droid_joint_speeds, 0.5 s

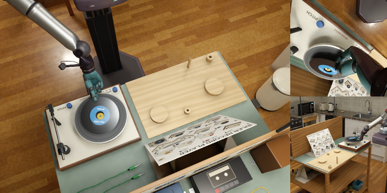R joints 71 80 56 114 45 -35 72, 547 -150 154, 95 0 -32, -32 1 -95, 0, tips 15 38 124, 24 50 125, 6 51 125, -10 43 56, -22 42 51. Torso joints 907. Base. Camera 1055 -77 1161, -40 13 -91, 33 94 0

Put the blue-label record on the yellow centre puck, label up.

[-0.35, -0.22, -0.08, -0.36, 1.50, -0.25, -1.04, 1.00, -0.002, -0.010, 0.002, 0.001, 0.003, 0.002, 0.001, 0.003, 0.002, 0.001, -0.001, 0.003, 0.001, 0.000, 0.002, -0.001, 0.000, 0.000, 0.000]
